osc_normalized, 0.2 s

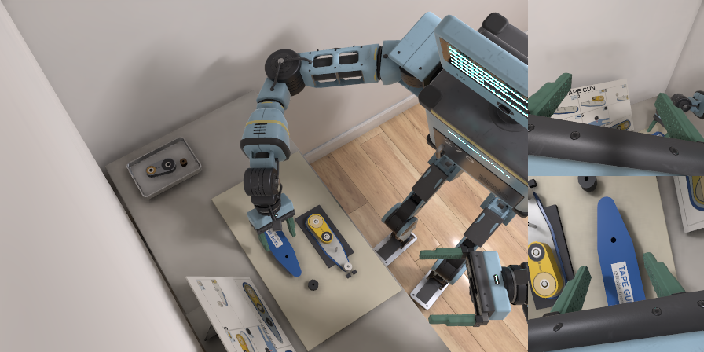R 536 -244 68, 9 40 -91, 98 -22 0, 70. L 515 118 480, 72 -69 -7, -69 -71 -11, 110. Base. Camera 911 126 1444, -31 -34 -89, -73 69 -2

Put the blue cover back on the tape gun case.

[0.003, -0.005, -0.017, -0.002, -0.004, 0.003, -0.28, 0.000, 0.000, 0.000, 0.000, 0.000, 0.000, -1.00, 0.000, 0.000, 0.000]
